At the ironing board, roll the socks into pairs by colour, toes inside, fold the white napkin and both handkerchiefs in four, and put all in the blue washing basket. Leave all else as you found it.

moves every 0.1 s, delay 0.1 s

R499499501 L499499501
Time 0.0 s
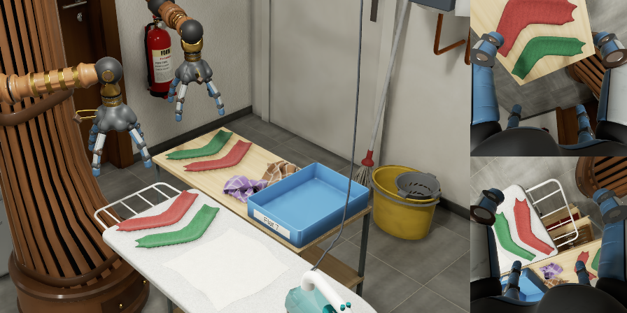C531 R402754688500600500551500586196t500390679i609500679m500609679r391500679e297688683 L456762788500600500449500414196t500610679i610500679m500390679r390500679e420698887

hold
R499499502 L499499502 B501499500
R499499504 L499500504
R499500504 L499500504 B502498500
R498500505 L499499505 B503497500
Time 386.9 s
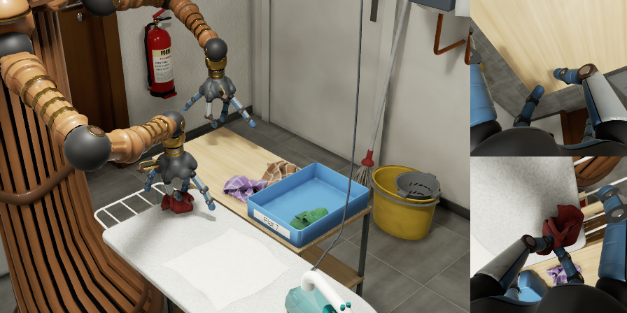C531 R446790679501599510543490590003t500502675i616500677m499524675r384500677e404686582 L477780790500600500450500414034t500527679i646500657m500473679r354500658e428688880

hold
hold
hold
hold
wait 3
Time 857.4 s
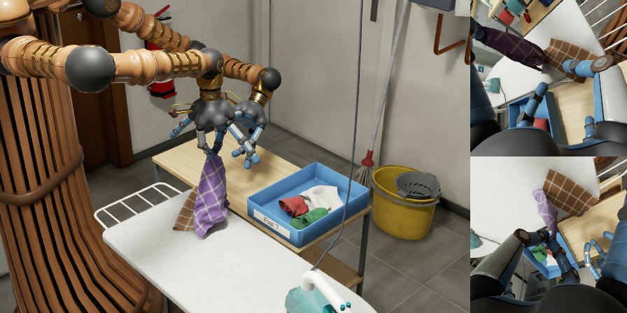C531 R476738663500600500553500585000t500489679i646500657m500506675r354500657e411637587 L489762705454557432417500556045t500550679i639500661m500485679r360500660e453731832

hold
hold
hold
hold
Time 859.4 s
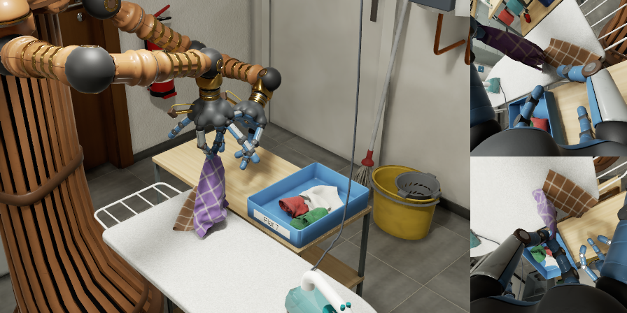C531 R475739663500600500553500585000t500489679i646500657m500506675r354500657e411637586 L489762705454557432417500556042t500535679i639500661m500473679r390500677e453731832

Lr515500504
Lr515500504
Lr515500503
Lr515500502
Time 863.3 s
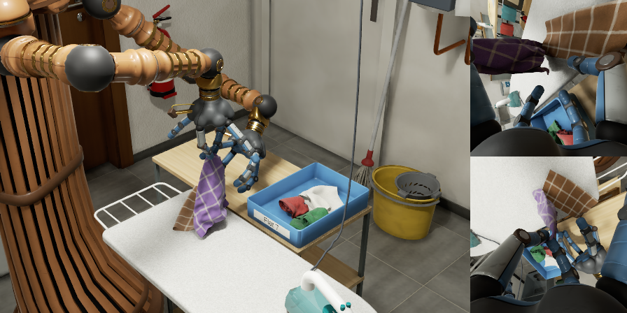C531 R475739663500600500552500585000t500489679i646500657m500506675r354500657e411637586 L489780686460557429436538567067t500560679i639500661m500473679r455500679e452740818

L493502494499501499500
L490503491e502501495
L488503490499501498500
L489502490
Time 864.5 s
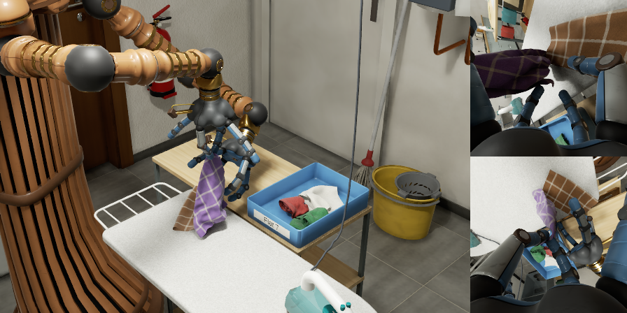C531 R475739663500600500552500585000t500489679i646500657m500506675r354500657e411637587 L481782678460557428438541567067t500560679i639500661m500473679r455500679e451742815

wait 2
L498500502
L497502503
L496503504
L494505505
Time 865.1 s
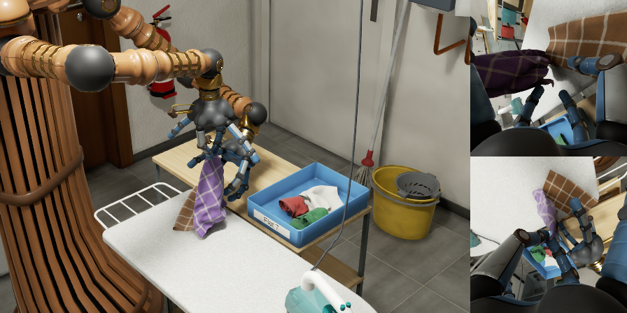C531 R475739663500600500552500585000t500489679i646500657m500506675r354500657e411637587 L480783679460557428438541567067t500560679i639500661m500473679r455500679e449743816

L493508504
L493510501
L492508498
L493506495e503499496
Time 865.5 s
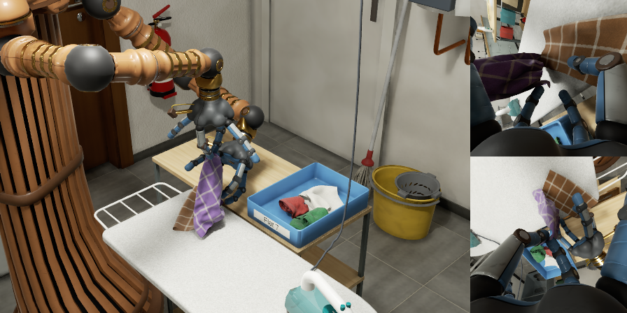C531 R475738663500600500552500585000t500489679i646500657m500506675r354500657e411637587 L477787679460557428438541567067t500560679i639500661m500473679r455500679e446745816

L497503490
L501501487
L503499487
L505498488
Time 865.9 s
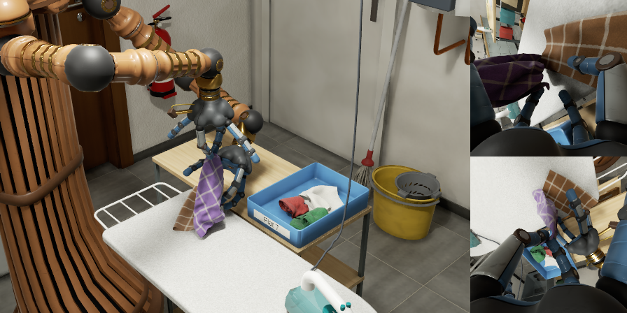C531 R475739663500600500552500585000t500489679i646500657m500506675r354500657e411637587 L477788674459557429438541567067t500560679i639500661m500473679r455500679e449745812

L505498489
L505497489
L505496491
L505496493
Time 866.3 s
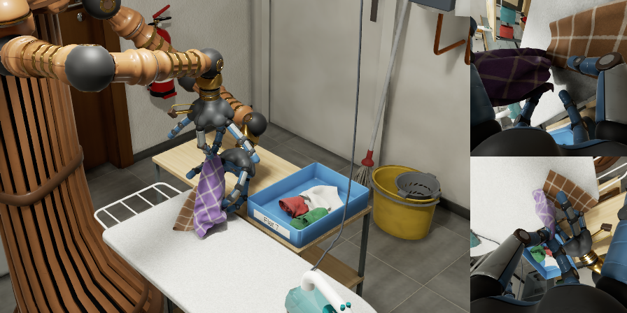C531 R475739663500600500552500585000t500489679i646500657m500506675r354500657e411637587 L480787669459557429438541568067t500560679i639500661m500473679r455500679e453743808

L504497495
L502498497r500499500
hold
Lr499498499
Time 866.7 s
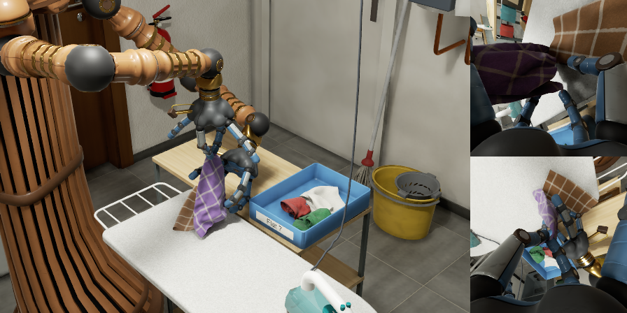C531 R475739663500600500552500585000t500489679i646500657m500506675r354500657e411637587 L482786668460557429438541567067t500560679i639500661m500473679r456500679e454743807

L499499500
hold
Lr498499500
Lr499500501
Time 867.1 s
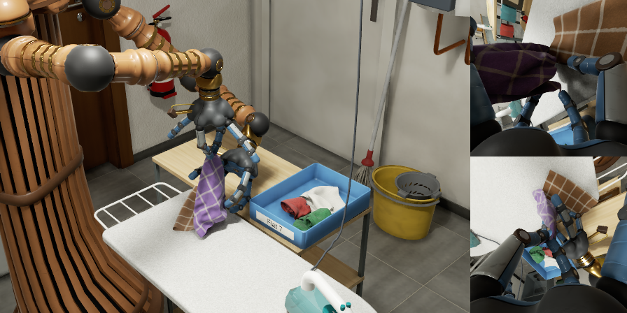C531 R475739663500600500552500585000t500489679i646500657m500506675r354500657e411637587 L482786668460557428438541567067t500560679i639500661m500473679r455499678e454743807

Lr499501502
Lr500502502
Lr501503501
Lr502501500
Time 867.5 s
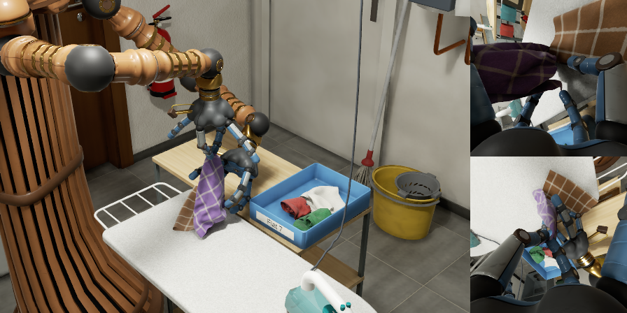C531 R475739663500600500552500585000t500489679i646500657m500506675r354500657e411637586 L482786668460557428438541567067t500560679i639500661m500473679r454501680e454743806

Lr501499499
hold
hold
hold
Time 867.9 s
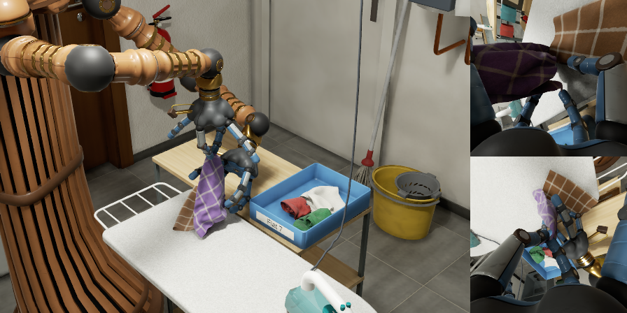C531 R475739663500600500552500585000t500489679i646500657m500506675r354500657e411637586 L482786668460557428438541567067t500560679i639500661m500473679r455500679e454743806

hold
hold
R497499498 L498497502
R495498495500499500500 L498495504
R492496491500498500500 L497491506
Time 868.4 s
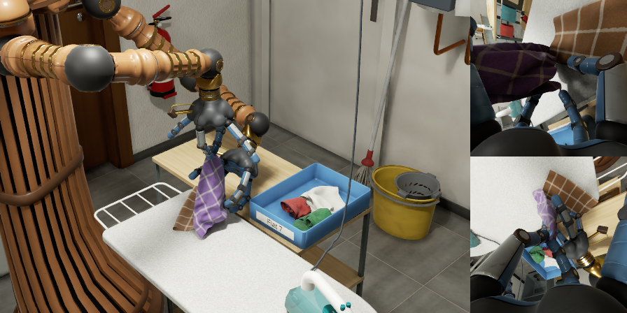C531 R475738662500600500552500586000t500489679i646500657m500506675r354500657e410636586 L482786668460557428438541567067t500560679i639500661m500473679r455500679e454743807

R489495486500498500500 L496488509
R487495482500497500500e484496488 L498487513500499500500
R485496480500495500500e482496487 L499486515500497501500e498496514
R485497478500495500500e480499486 L500486516501496502500e497496515
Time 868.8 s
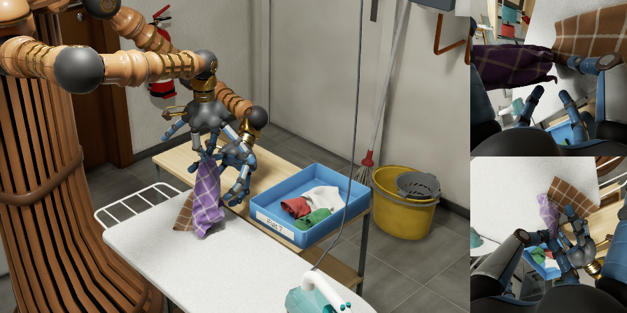C531 R470737656500600500548500588000t500489679i646500657m500506675r354500657e403634580 L481781673461557428437541566067t500560679i639500661m500473679r455500679e452742813

R486498478500496500500e480500486 L501487517501495502500e495499513
R486499478500496500500e481499488 L498491515501495501500
R486499478500495501500 L496493512500494501500
R487500478500495501500 L494495511500493502500
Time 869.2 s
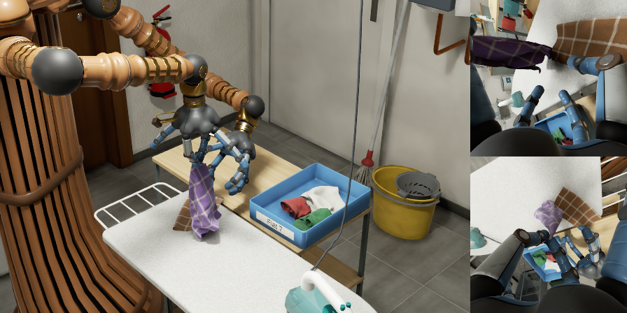C531 R464736646500600500541499591000t500489679i646500657m500506675r354500657e393633574 L481776679466557426431539561067t500560679i639500661m500473679r455500679e447743820

R487502478500496500500 L493496510501493502500
R488503480499497500500 L492497509501494501500
R490503483499497500500e488500494 L493498508500494501500
R493502489500497500500 L495499505500496501500
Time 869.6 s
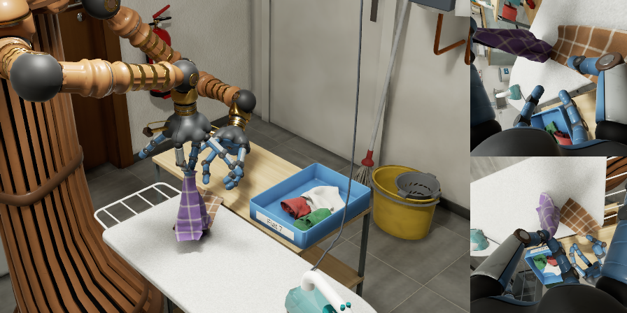C531 R459737636500600500535500594000t500489679i646500657m500506675r354500657e384634570 L479775683473557423424537554067t500560679i639500661m500473679r455500679e439746825

R496501494 L497499503500498500500
R498500497 L499500502500499500500
L499500501
hold
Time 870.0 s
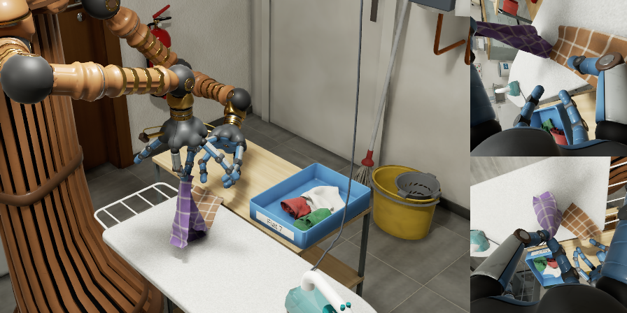C531 R458738633500600500534500594000t500489679i646500657m500506675r354500657e382634569 L478775684476557422422536551067t500560679i639500661m500473679r455500679e438746826

hold
hold
hold
R499499502 L499499502
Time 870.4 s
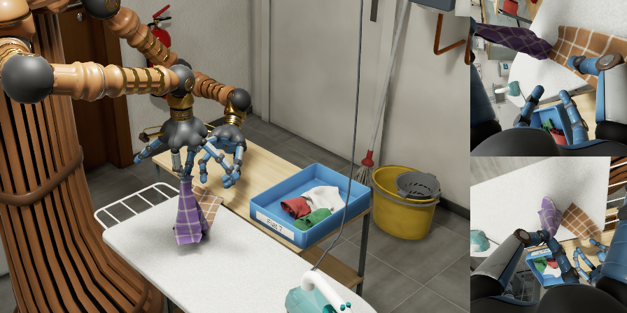C531 R458738634500600500534500594000t500489679i646500657m500506675r354500657e382634569 L478775684475557422422536551067t500560679i639500661m500473679r455500679e438746826

hold
hold
hold
hold
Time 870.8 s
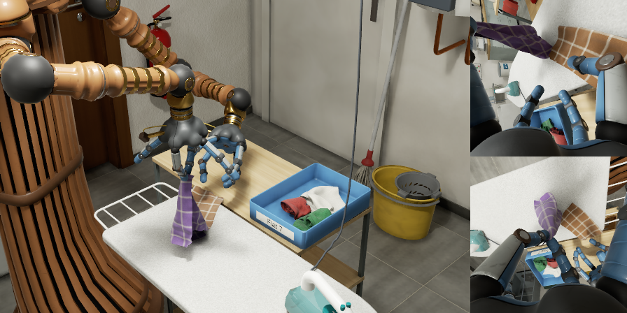C531 R458738634500600500534500594000t500489679i646500657m500506675r354500657e383634569 L478775685475557422422536551067t500560679i639500661m500473679r455500679e438746826

hold
hold
hold
hold
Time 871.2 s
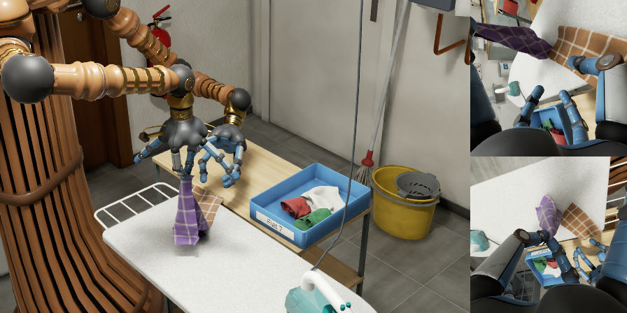C531 R458738634500600500534500594000t500489679i646500657m500506675r354500657e383634569 L478775685475557422422536551067t500560679i639500661m500473679r455500679e438746826

hold
hold
hold
hold
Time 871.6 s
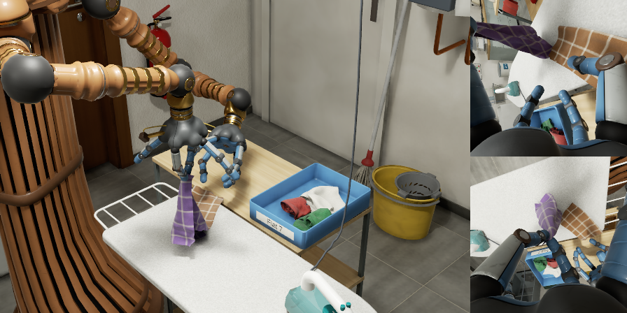C531 R458738634500600500534500594000t500489679i646500657m500506675r354500657e383634569 L478775685475557422422536551067t500560679i639500661m500473679r455500679e438746826

hold
hold
hold
hold
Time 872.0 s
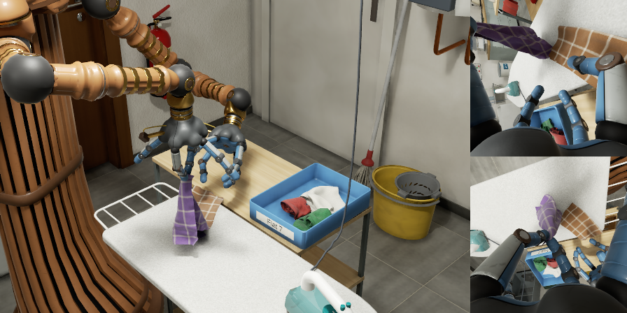C531 R458738634500600500534500594000t500489679i646500657m500506675r354500657e383634569 L478775685475557422422536551067t500560679i639500661m500473679r455500679e438746826

hold
hold
hold
hold
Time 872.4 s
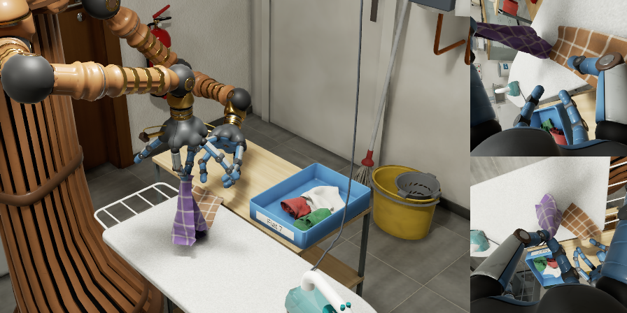C531 R458738634500600500534500594000t500489679i646500657m500506675r354500657e383634569 L478775685475557422422536551067t500560679i639500661m500473679r455500679e438746826

hold
hold
R501499501500498500500
R503498502500495500500
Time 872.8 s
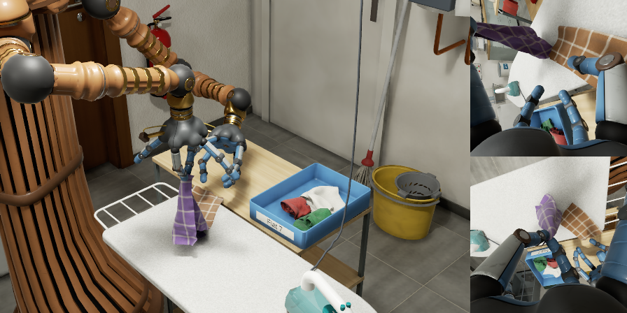C531 R458738634500600500533500594000t500489679i646500657m500506675r354500657e383634569 L478775685475557422422536551067t500560679i639500661m500473679r455500679e438746826

R505497504500492500500
R508497506500488500500
R510497507500485500500e513501506
R512497508500484500500
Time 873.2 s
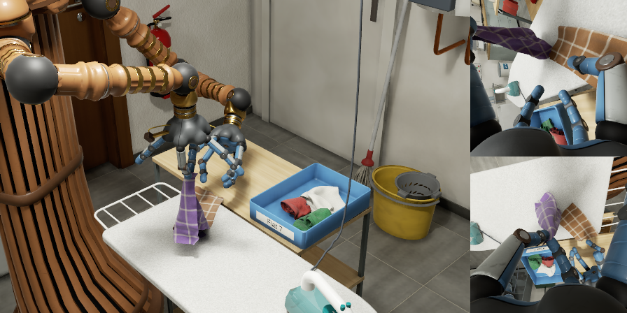C531 R461737636500600501518499598000t500489679i646500657m500506675r354500657e386635570 L478775685475557422422536551067t500560679i639500661m500473679r455500679e438746826

R512496509499483499500
R510497510500483499500
R510497510500483500500
R509497511500483500500e515504508
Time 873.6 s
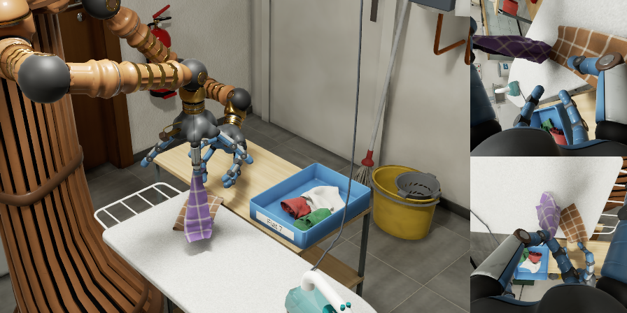C531 R467736639500600501492499600000t500489679i646500657m500506675r354500657e392637573 L478775685475557422422536551067t500560679i639500661m500473679r455500679e438746826

R509498512500483499500e514502508
R508498513500483499500
R506498514500483500500
R505498513500483500500
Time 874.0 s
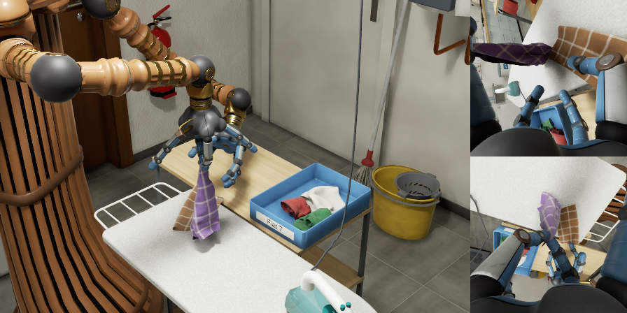C531 R471735645500600500466499594000t500489679i646500657m500506675r354500657e398638576 L478775685475557422422536551067t500560679i639500661m500473679r455500679e438746826

R503499512500483499500
R501499512500483499500e509501506
R499499511500485500500
R498498510500487500500
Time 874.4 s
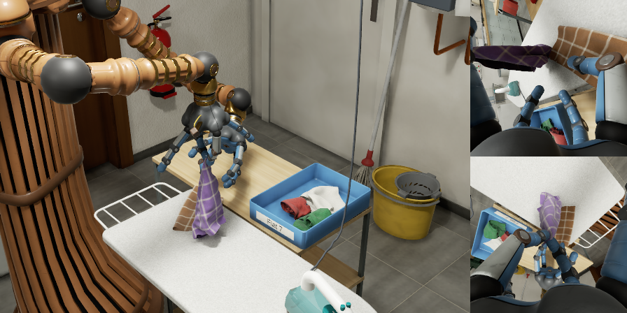C531 R473735650500600501442500582000t500489679i646500657m500506675r354500657e401638578 L478775685475557422422536551067t500560679i639500661m500473679r455500679e438746826

R497499508500491500500
R497499505500495500500
hold
hold
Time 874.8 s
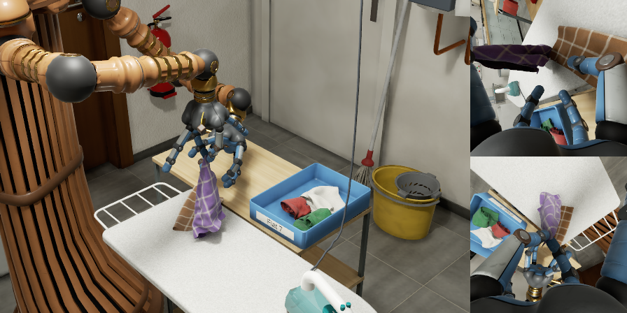C531 R472735653500600500433499574000t500489679i646500657m500506675r354500657e402639579 L478775685475557422422536551067t500560679i639500661m500473679r455500679e438746826

hold
hold
R499499500500499500500
hold
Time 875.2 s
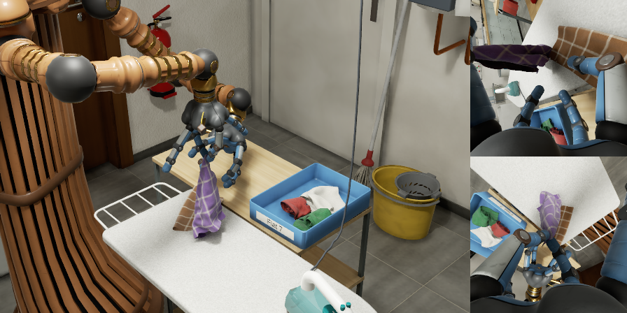C531 R472735653500600501433499574000t500489679i646500657m500506675r354500657e402639579 L478775685475557422422536551067t500560679i639500661m500473679r455500679e438746826

hold
Lt500489502m500497500r507500500
Lt500493504
Lt500493504r508500500
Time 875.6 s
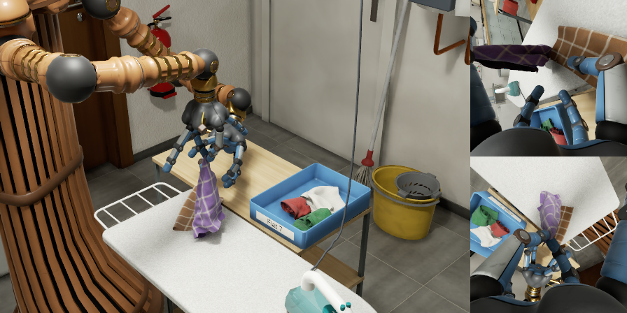C531 R472735653500600501432499574000t500489679i646500657m500506675r354500657e402639579 L478775685475557422422536551063t500554680i639500661m500472679r458500679e438746826

Lt500492503r506500500
Lt500490502
Lt500487500
Lt500485498
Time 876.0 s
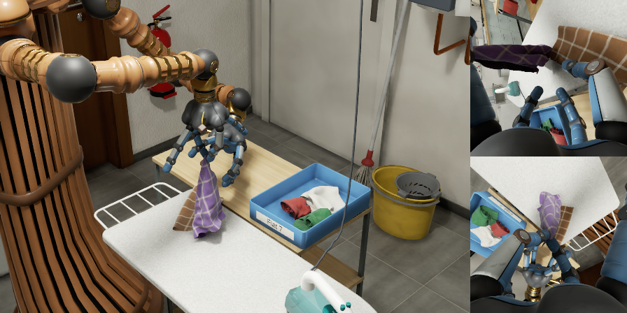C531 R472735653500600501432499574000t500489679i646500657m500506675r354500657e402639579 L478775685475557422422536551054t500544684i639500661m500470679r465500679e438746826

Lt500483497
Lt500484496
Lt500488497
hold
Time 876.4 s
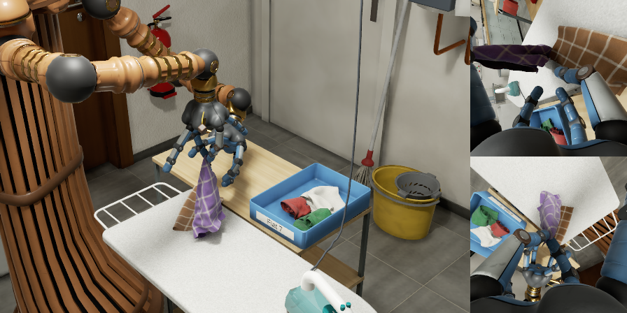C531 R472735653500600501432499574000t500489679i646500657m500506675r354500657e402639579 L478775685475557422422536551034t500524680i639500661m500470679r465500679e438746826

hold
L500499499500501500500
L502498497500503500500
L504497494499506499500
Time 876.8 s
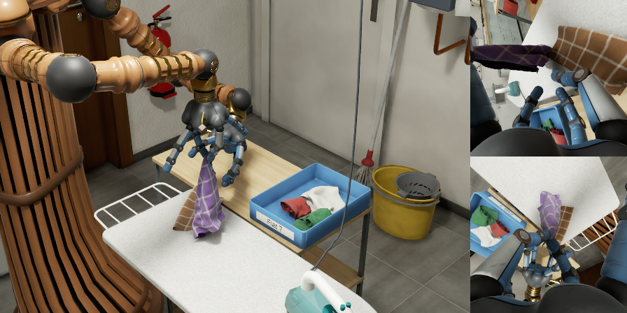C531 R472735653500600500432499574000t500489679i646500657m500506675r354500657e402639579 L478775684474557422423536552030t500520679i639500661m500470679r465500679e440746825

L506497491498509498500
L507497488498512498500
L508497486498513498500
L508498485497513498500
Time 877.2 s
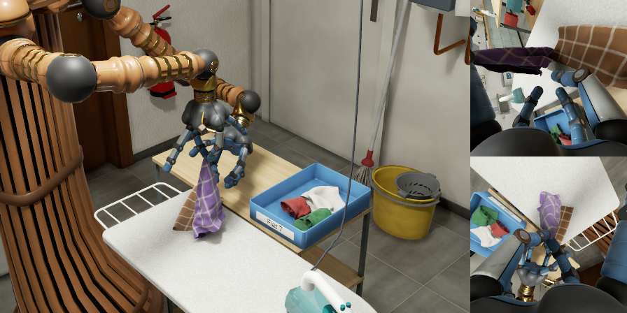C531 R472735653500600500432499574000t500489679i646500657m500506675r354500657e402639579 L481774680464556426432539562030t500520679i639500661m500470679r465500679e450741818

L507499485497513498500e529485474
L506499484498513498500
L506499483498512497500
L505501482497511498500
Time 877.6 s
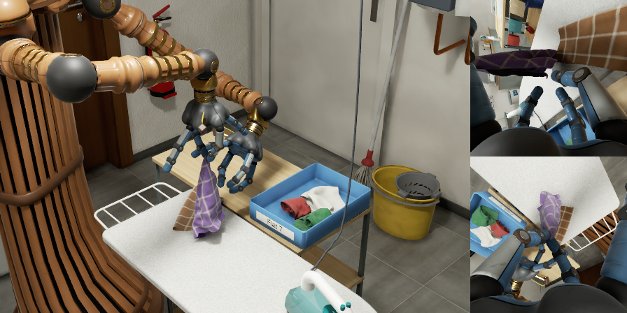C531 R472735653500600500432499574000t500489679i646500657m500506675r354500657e402639579 L484773673450554432448543573030t500520679i639500661m500470679r465500679e462735806

L504503482497510499500
L502507480497510499500
L501509479496509499500
L500510480497508500500
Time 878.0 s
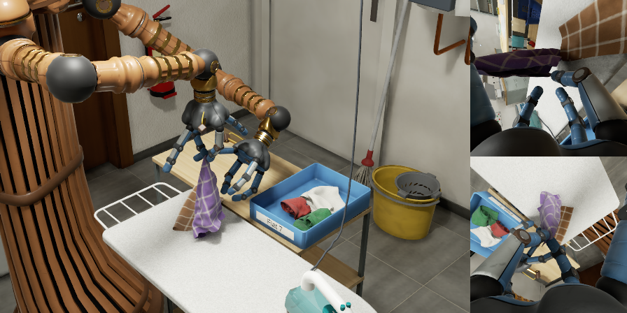C531 R472735653500600500432499574000t500489679i646500657m500506675r354500657e402639579 L486776665440552439461548579030t500520679i639500661m500470679r465500679e468732791

L499509483498507499500
L498506488498505499500
L499504493499503499500
hold
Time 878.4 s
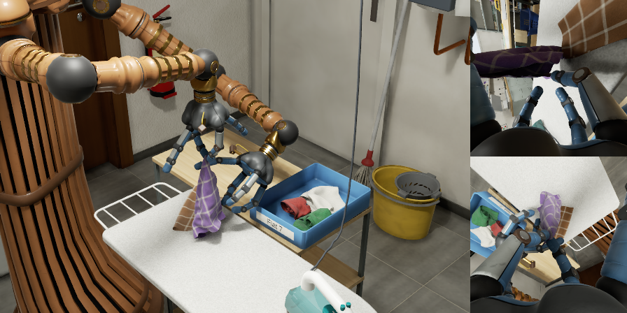C531 R472735653500600501432499574000t500489679i646500657m500506675r354500657e402639579 L486780658434550444469551580030t500520679i639500661m500470679r465500679e470730781

hold
hold
hold
L497501500
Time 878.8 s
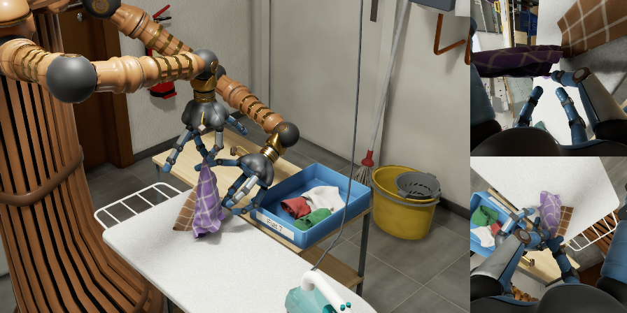C531 R472735653500600501432499574000t500489679i646500657m500506675r354500657e402639579 L486780657434550444470551581030t500520679i639500661m500470679r465500679e470730781

L495502500
L493504499e501500497
L492506498e500500496
L491506496e498502494
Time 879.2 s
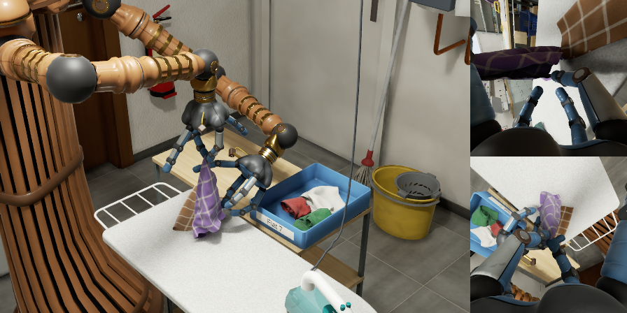C531 R472735653500600501432499574000t500489679i646500657m500506675r354500657e402639579 L484782657434550444470551581030t500520679i639500661m500470679r465500679e470730781

L491506495e498502492
L492506493e499502491
L492505492e499501490
L494503494
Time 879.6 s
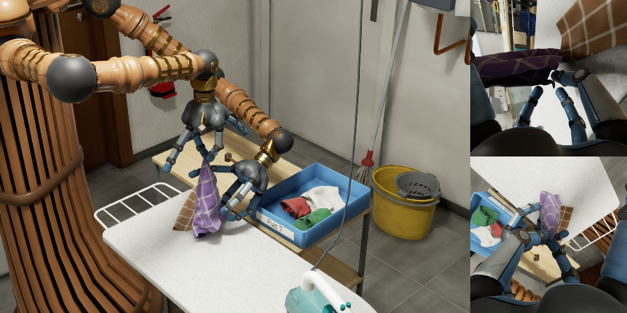C531 R472735653500600501432499574000t500489679i646500657m500506675r354500657e402639579 L480785654434550444470551581030t500520679i639500661m500470679r465500679e469732779

L497501496
hold
hold
hold
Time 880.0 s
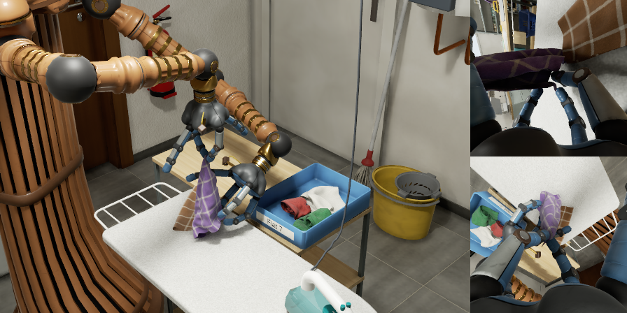C531 R472735653500600501432499574000t500489679i646500657m500506675r354500657e402639579 L479785652434550444470551581030t500520679i639500661m500470679r465500679e468732778

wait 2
Lt500492500m500506500
Lt500489498
Lt500487496m500506500
Lt500487494m500506500
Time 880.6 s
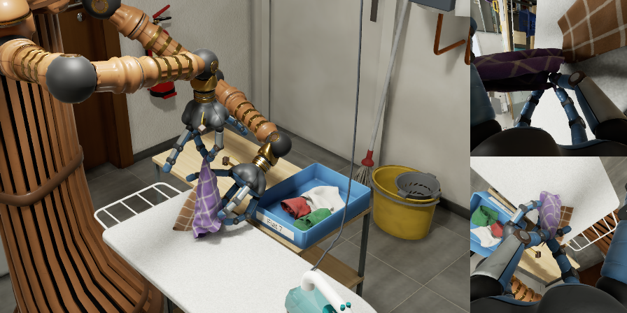C531 R472735653500600501432499574000t500489679i646500657m500506675r354500657e402639579 L479785652434550444470551581015t500510677i639500661m500476679r465500679e468732778

Lm500506500
Lm500506500
Lm500507499
Lm500509497
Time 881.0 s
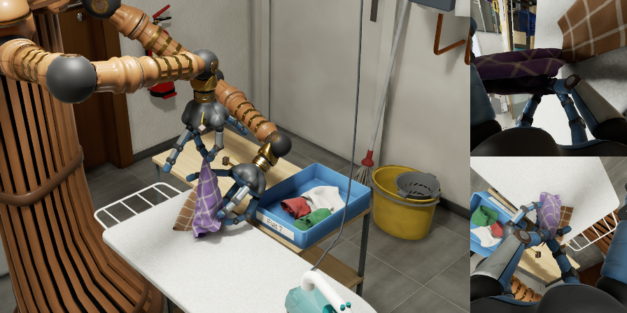C531 R472735653500600501432499574000t500489679i646500657m500506675r354500657e402639579 L479785652434550444470551581000t500501673i639500661m500482679r465500679e468732778

Lm500510496
Lm500510496
Lt500497498m500510495
Lt500496496m500511495
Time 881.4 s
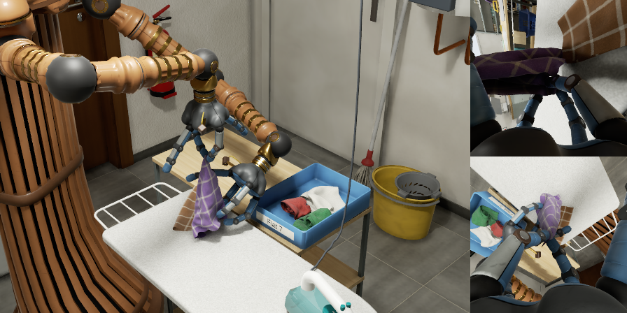C531 R472735653500600501432499574000t500489679i646500657m500506675r354500657e402639579 L479785652434550444470551581000t500503675i639500661m500485679r465500679e468732778

Lt500495496
Lm500511494
Lt500495497m500512494
Lt500497498
Lt500498499m500512494
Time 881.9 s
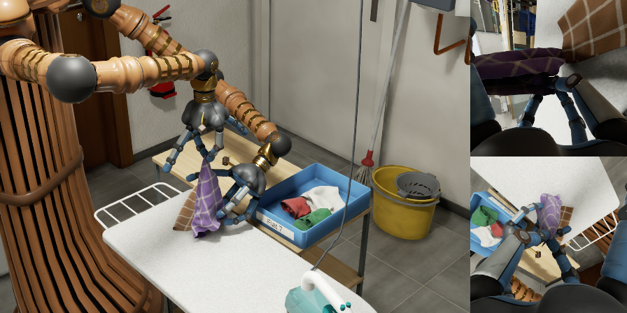C531 R472735653500600501432499574000t500489679i646500657m500506675r354500657e402639579 L479785652434550444470551581000t500503674i639500661m500485679r465500679e468732778

hold
Lm500513493
hold
Lt500496498
